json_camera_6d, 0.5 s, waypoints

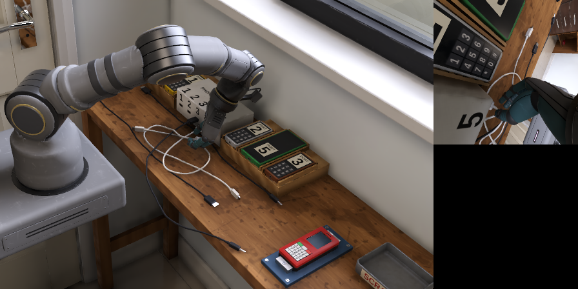R -48 -19 1441, -53 23 81, -21 89 -39, 13, tips 13 27 104, 18 52 106, 3 52 105. Base. Camera 1689, 5 -80 -60
{"arm": {"position": [-0.048, -0.019, 1.441], "rotation": [0.821, 0.380, 0.427, -0.209, 0.895, -0.394], "gripper": 0.013, "thumb": [0.013, 0.027, 0.104], "index": [0.018, 0.052, 0.106], "middle": [0.003, 0.052, 0.105]}, "base": [0.000, 0.000, 0.000]}

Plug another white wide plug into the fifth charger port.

{"arm": {"position": [-0.056, -0.014, 1.455], "rotation": [0.817, 0.386, 0.428, -0.217, 0.894, -0.393], "gripper": 0.013, "thumb": [0.013, 0.026, 0.104], "index": [0.018, 0.051, 0.106], "middle": [0.003, 0.051, 0.105]}, "base": [0.000, 0.000, 0.000]}
